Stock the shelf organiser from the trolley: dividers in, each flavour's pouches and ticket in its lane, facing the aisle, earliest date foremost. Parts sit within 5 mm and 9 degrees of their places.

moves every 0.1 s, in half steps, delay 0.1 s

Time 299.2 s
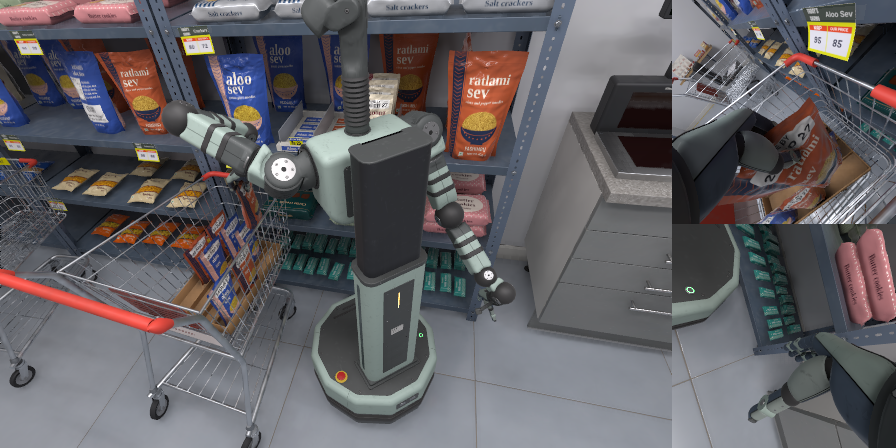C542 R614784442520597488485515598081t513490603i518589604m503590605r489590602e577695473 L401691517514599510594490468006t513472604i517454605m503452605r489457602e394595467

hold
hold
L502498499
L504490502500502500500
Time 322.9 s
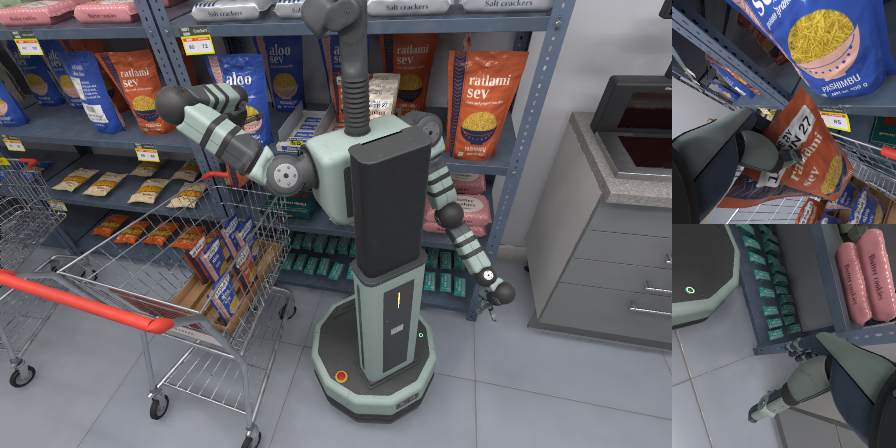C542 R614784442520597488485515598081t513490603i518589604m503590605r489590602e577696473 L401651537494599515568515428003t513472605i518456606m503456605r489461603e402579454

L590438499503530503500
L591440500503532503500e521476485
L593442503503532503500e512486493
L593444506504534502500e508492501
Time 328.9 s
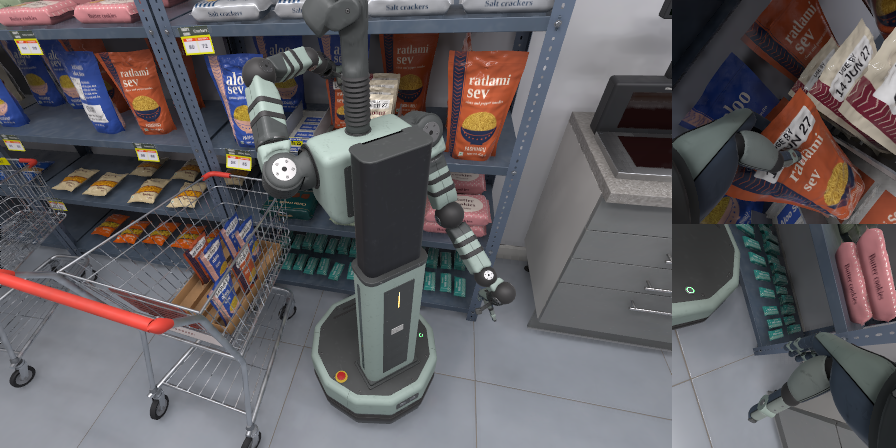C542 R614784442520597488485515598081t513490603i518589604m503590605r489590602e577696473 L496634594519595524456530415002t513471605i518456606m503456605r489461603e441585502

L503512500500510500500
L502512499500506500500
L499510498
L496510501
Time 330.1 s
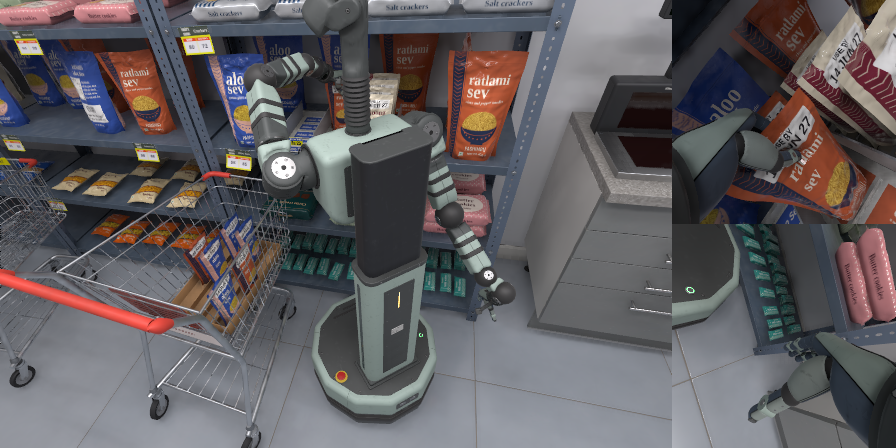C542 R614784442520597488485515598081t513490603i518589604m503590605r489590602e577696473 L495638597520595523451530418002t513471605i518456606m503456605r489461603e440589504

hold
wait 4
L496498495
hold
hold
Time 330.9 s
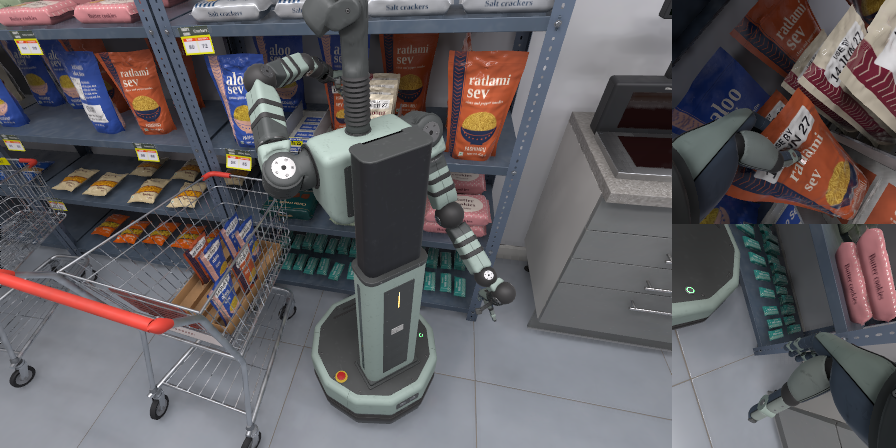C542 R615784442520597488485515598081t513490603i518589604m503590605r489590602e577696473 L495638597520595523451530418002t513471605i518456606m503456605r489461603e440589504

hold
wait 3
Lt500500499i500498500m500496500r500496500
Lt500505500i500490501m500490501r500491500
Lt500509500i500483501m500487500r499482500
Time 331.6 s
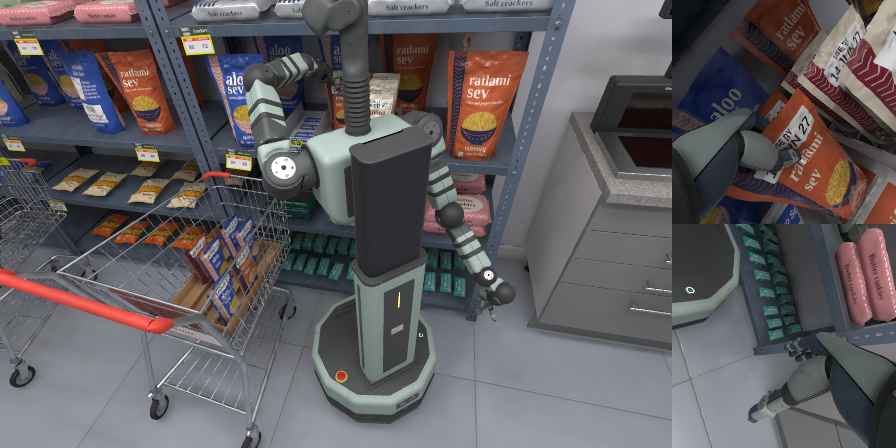C542 R615784442520597488485515598081t513490603i518589604m503590605r489590602e577696473 L494638597520595523451530418004t513472605i518456606m503455605r489459603e440589504

Lt499509500i500486499m500488500r500487500
Lt500506500i500492499r501492499
Li500498499r501494500
hold
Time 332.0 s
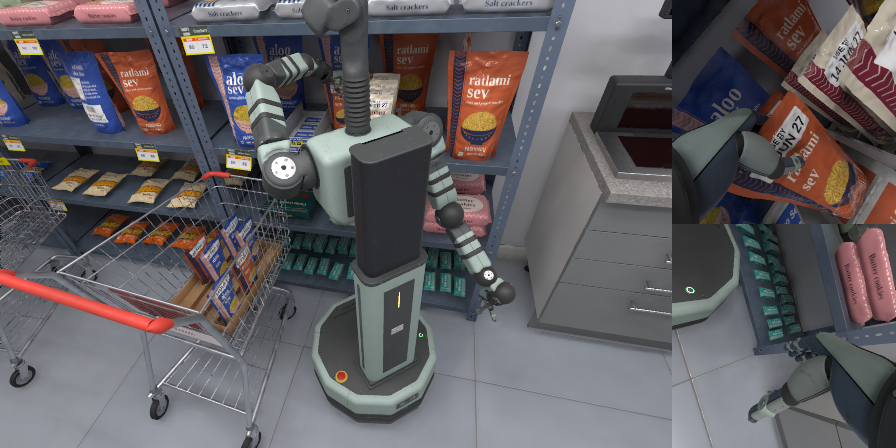C542 R615784442520597488485515598081t513490603i518589604m503590605r489590602e577696473 L494638597520595523451530418027t513480605i518441605m503441605r489445602e440589504

L499498496502498499500
L499490496503496497500t500503500i500497500m500497500r500495500
L499480496504492499500t500505500i500495500m500494500r500494500
L499466496509484498500i500495500m500495500
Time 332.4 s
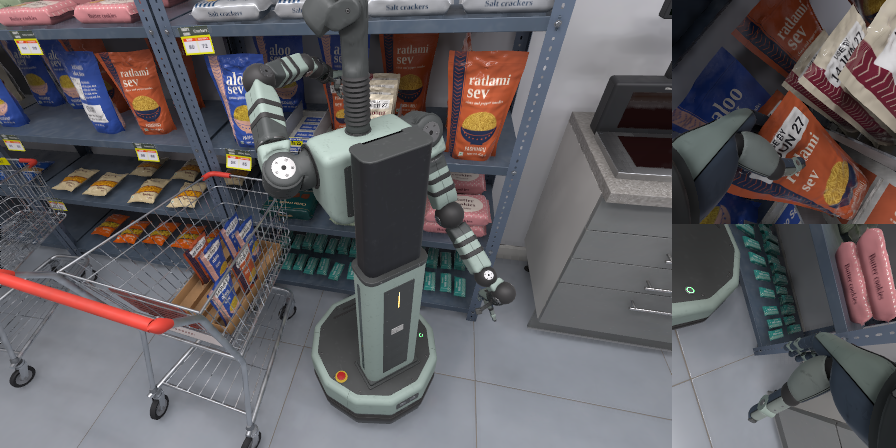C542 R615784442520597488485515598081t513490603i518589604m503590605r489590602e577696473 L494637597520595524453531417030t513482605i518440605m503440605r489439603e440588503

L499454493513478494500
L498446488515474493500e496470477
L496444480513472494500e498468473
L488450461513476497500
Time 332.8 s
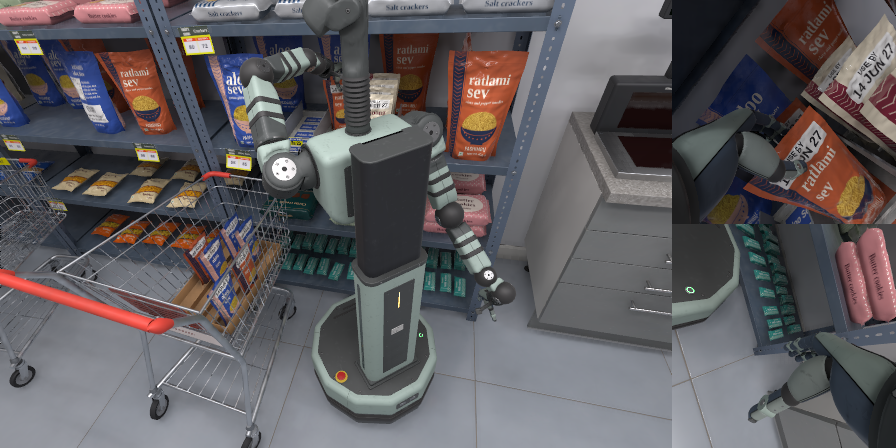C542 R615784442520597488485515598081t513490603i518589604m503590605r489590602e577695473 L494627596519591536469540414038t513486605i518436605m503435605r489435603e439581499

L482458440510484500500
L475468420507492502500
L471476405505496503500
L471480405505496503500
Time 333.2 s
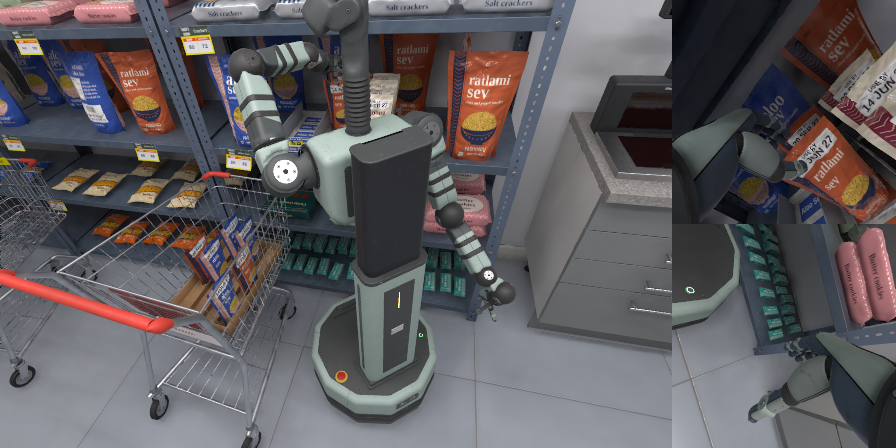C542 R615784442520597488485515598081t513490603i518589604m503590605r489590602e577696473 L490619583514589544478546414038t513486605i518435605m503435605r489435603e433572486

L474484415503498503500
L483488439501500504500
L488492461
L493498482500498500500
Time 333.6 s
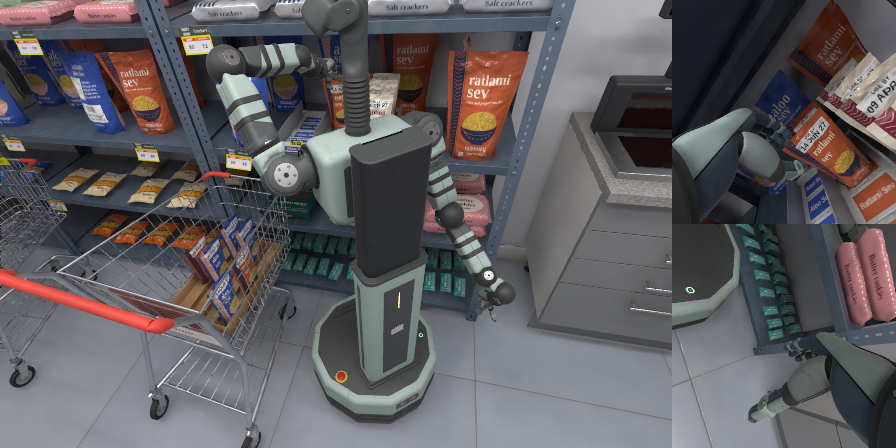C542 R614784442520597488485515598081t513490603i518589604m503590605r489590602e577696473 L486616567512588547478548415038t513486605i518435605m503435605r489435603e427568475

hold
hold
hold
hold
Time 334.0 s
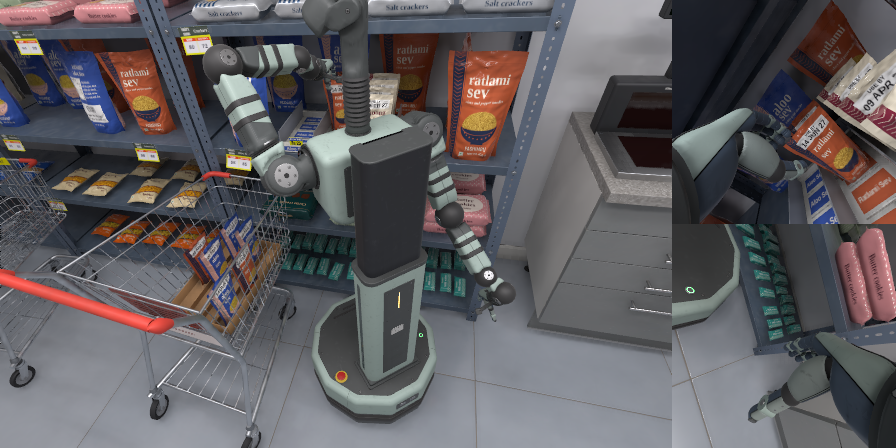C542 R615784442520597488485515598081t513490603i518589604m503590605r489590602e577696473 L485616566512588547479548415038t513486605i518435605m503435605r489435603e427567475

hold
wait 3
L490506498500498500500
L479512497498496501500
L462520495497490500500
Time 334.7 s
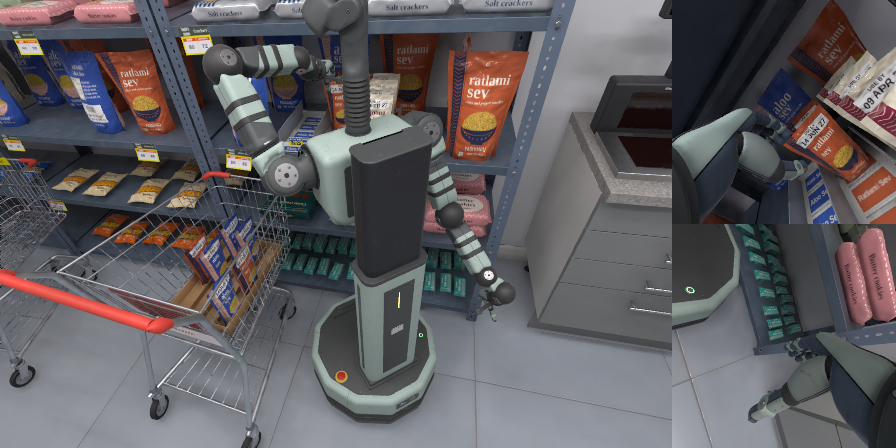C542 R615784442520597488485515598081t513490603i518589604m503590605r489590602e577696473 L484617565511588546480548414038t513486605i518435605m503435605r489435603e427568475

L445528493497486500500
L427538493496480501500
L413546492496476501500e466514494
L406550490494474499500
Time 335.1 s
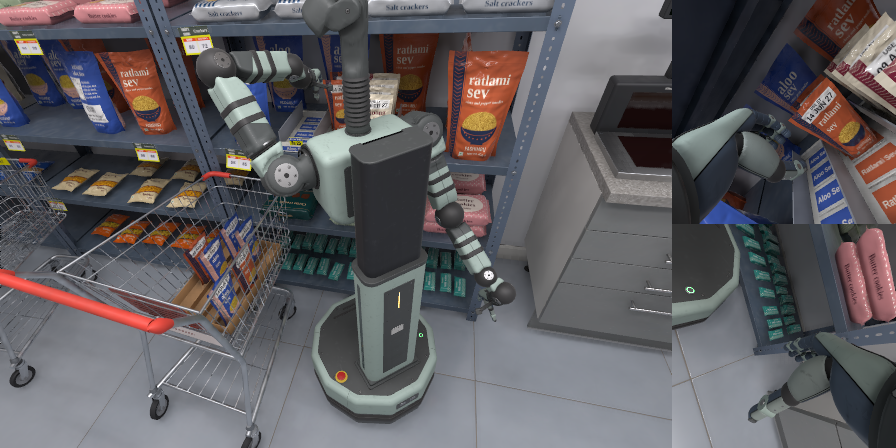C542 R615784442520597488485515598081t513490603i518589604m503590605r489590602e577695473 L469625564504589545492545411038t513486605i518435605m503435605r489435603e421569473

L403554489494474499500
L402554488493474501500
L403554487493474501500
L405556483494474499500
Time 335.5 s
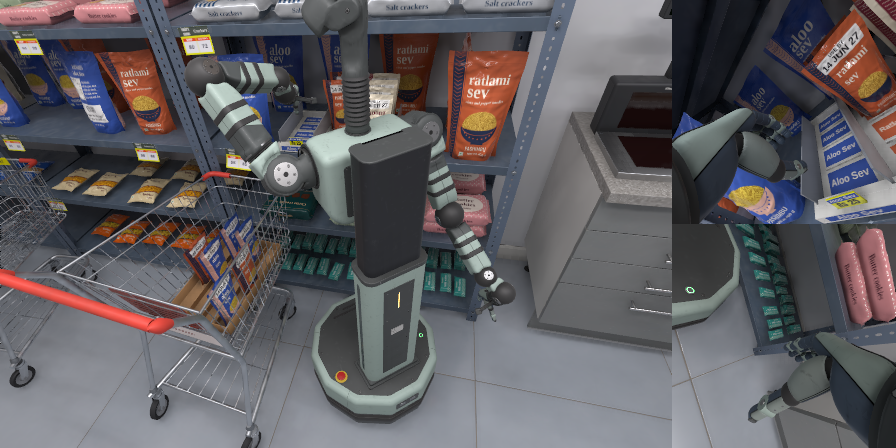C542 R614784442520597488485515598081t513490603i518589604m503590605r489590602e577695473 L448637561496592540509540409038t513486605i518435605m503435605r489435603e414573471

L407556478494474499500
L406556474494474499500e465528492
L407556473493472498500e464530491
L409558472493472498500
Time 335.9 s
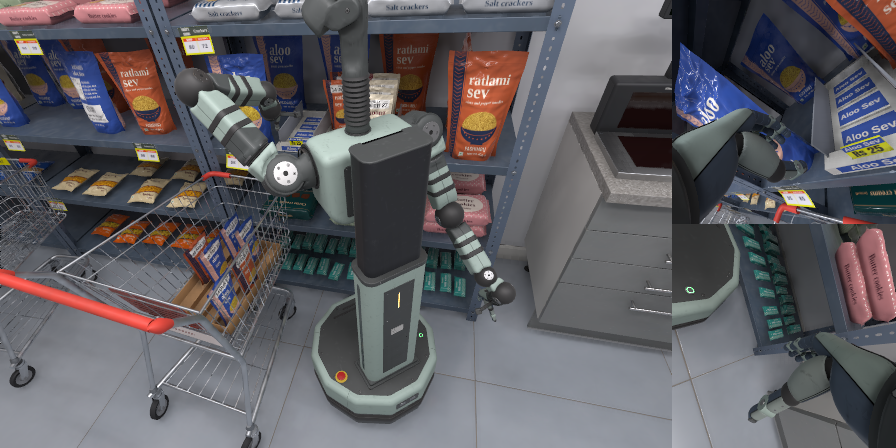C542 R614784442520597488485515598081t513490603i518589604m503590605r489590602e577695473 L428650555490593534528536411038t513486605i518435605m503435605r489435603e406579469

L410556470493474498500
L412556469493474498500
L409556466493474498500
L413558463495474497500
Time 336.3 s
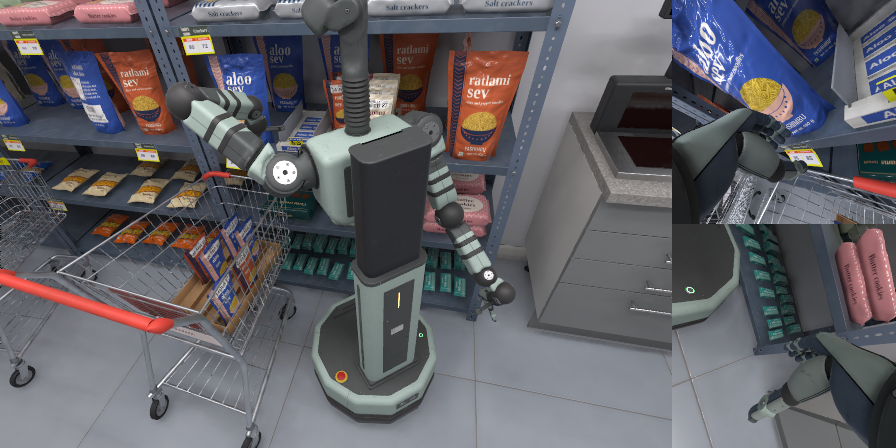C542 R614784442520597488485515598081t513490603i518589604m503590605r489590602e577695473 L411661549486595528543531415038t513486605i518435605m503435605r489435603e401584467

L413558461493474495500e462542477
L414558459493476495500
L416558455493476495500
L418558454493474495500
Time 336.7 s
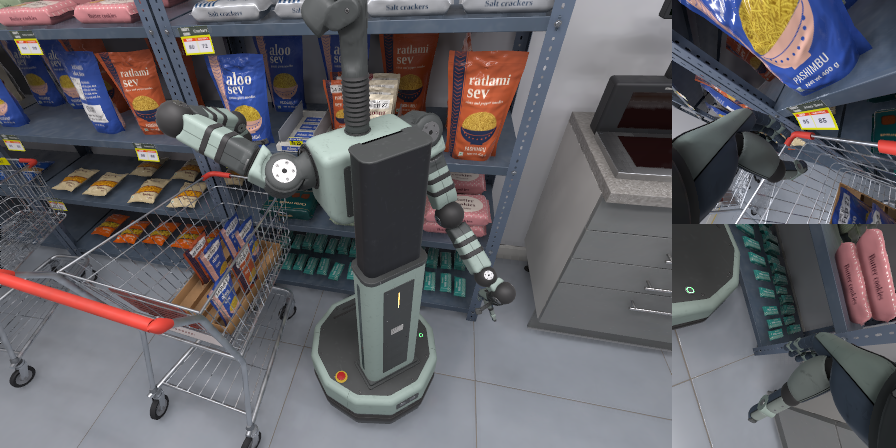C542 R614784442520597488485515598081t513490603i518589604m503590605r489590602e577695473 L390676539485597519561524425038t513486605i518435605m503435605r489435603e392595460

L418558454493474495500
L419558453493476495500
L420558450495476494500
L423558444495474494500e480542470
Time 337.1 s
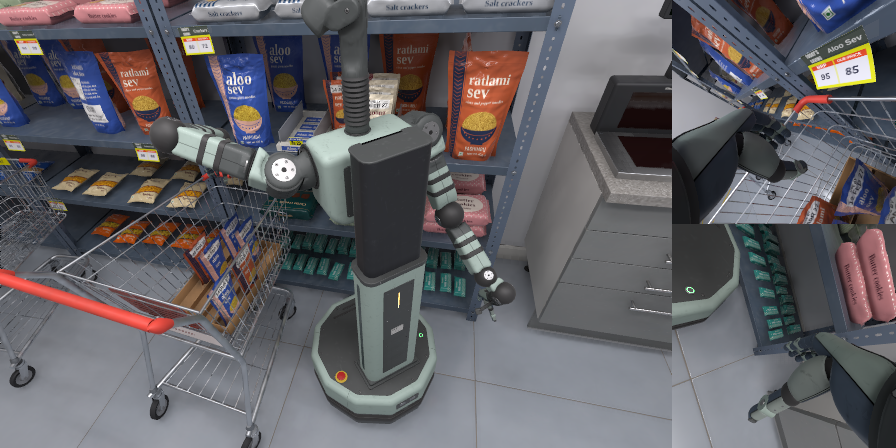C542 R614784442520597488485515598081t513490603i518589604m503590605r489590602e577695473 L373689528487598512575518437038t513486605i518435605m503435605r489435603e387602454

L426556442495476494500
L426558439495476494500
L429556439496476493500
L431556438496476493500
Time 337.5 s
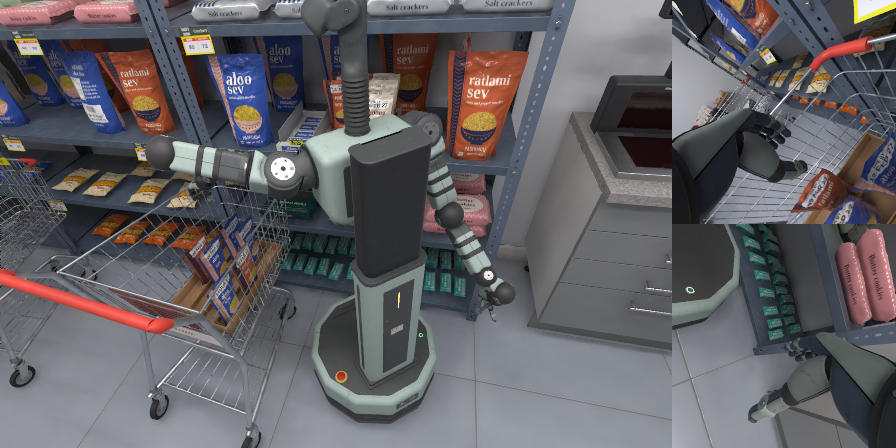C542 R614784442520597488485515598081t513490603i518589604m503590605r489590602e577695473 L357702515490599506586511451038t513486605i518435605m503435605r489435603e384610448

L433558438496478493500
L441558448498480494500
L451558457496484495500
L467552470497488497500
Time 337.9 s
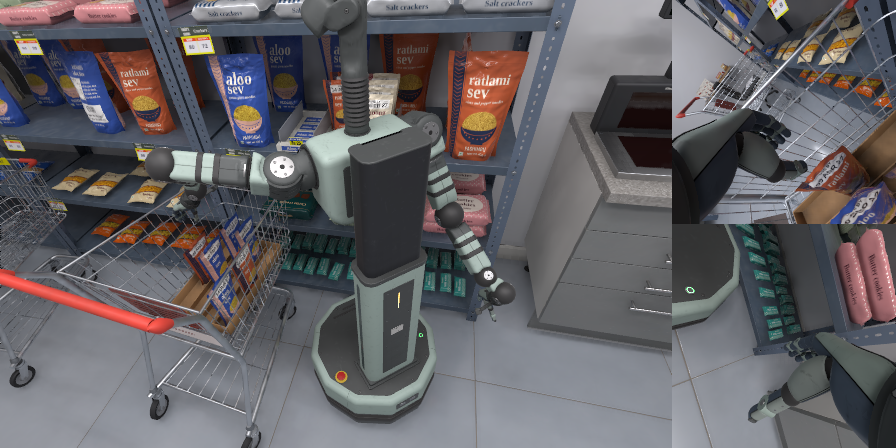C542 R614784442520597488485515598081t513490603i518589604m503590605r489590602e577695473 L344715502495600502593506464038t513486605i518435605m503435605r489435603e383617447

L479544481499492498500
L490530490
L499518498
L503508500
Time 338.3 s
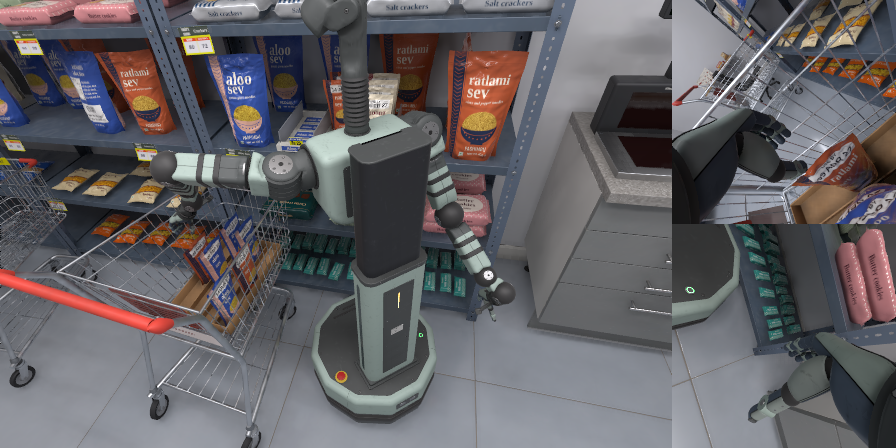C542 R614784442520597488485515598081t513490603i518589604m503590605r489590602e577695473 L341722500495600501594505467038t513486605i518435605m503435605r489435603e382621450

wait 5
L503498500
hold
hold
L504506502
L504518502
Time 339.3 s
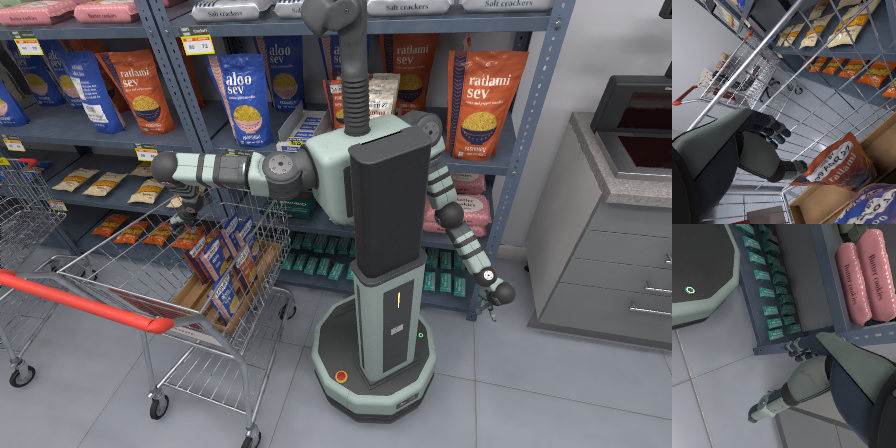C542 R614784442520597488485515598081t513490603i518589604m503590605r489590602e577695473 L341723500495600501594505467038t513486605i518435605m503435605r489435603e382621451

L504536502
L505550503502498499500
L505556503
L505556503
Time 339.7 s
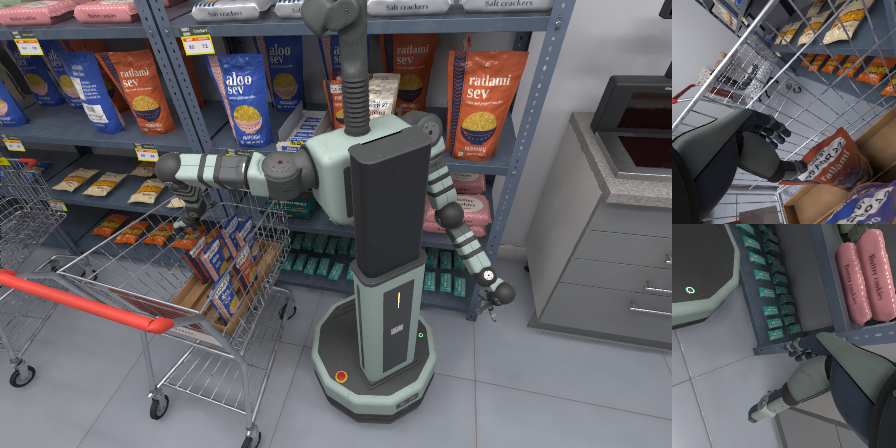C542 R614784442520597488485515598081t513490603i518589604m503590605r489590602e577695473 L342731500496600502595505468038t513486605i518435605m503435605r489435603e383627457

L505554503e506542523
L504552502
L503550500500500500500
L503546500
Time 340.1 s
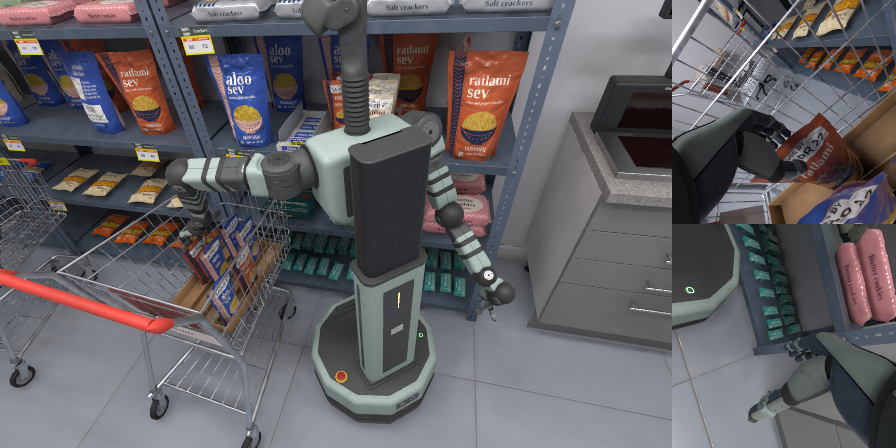C542 R614784442520597488485515598081t513490603i518589604m503590605r489590602e577695472 L342743500496600502595505468038t513486605i518435605m503435605r489435603e385636462

L503534500
L502520499
L500508500
hold
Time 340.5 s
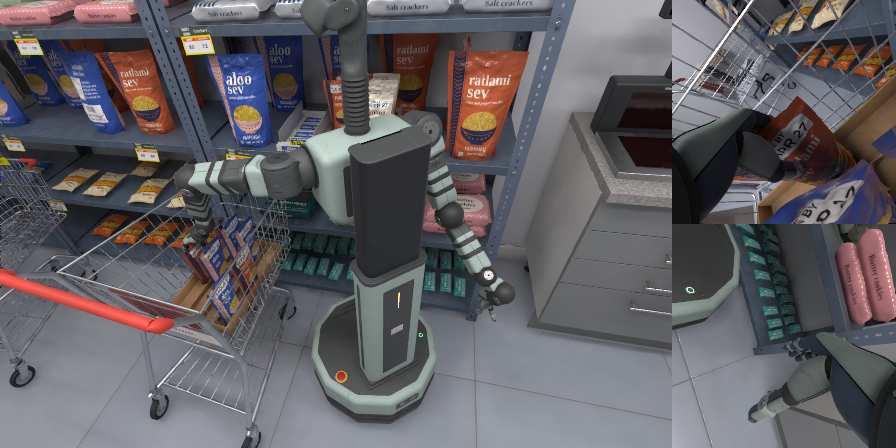C542 R614784442520597488485515598081t513490603i518589604m503590605r489590602e577695472 L342750500495600501595505468038t513486605i518435605m503435605r489435603e386641465

hold
Lt500496500i500502500m500502500r500502500
Lt500493500i500505500m500505500r500506500
Lm500505500
Lt500494500i500505500m500505500r500506500
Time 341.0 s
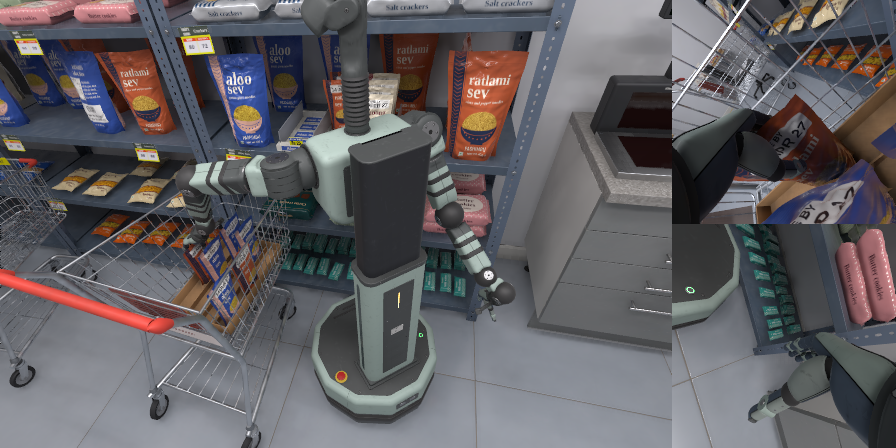C542 R614784442520597488485515598081t513490603i518589604m503590605r489590602e577695472 L342750501495600502595505468031t513482605i518438605m503438605r489438603e386641465

Lt500495500i500505500m500505500r500506500
Lt500495500i500505500m500505500r500506500
Lt500495500i500505500m500505500r500506500
Lt500494500i500506500m500506500r500506500
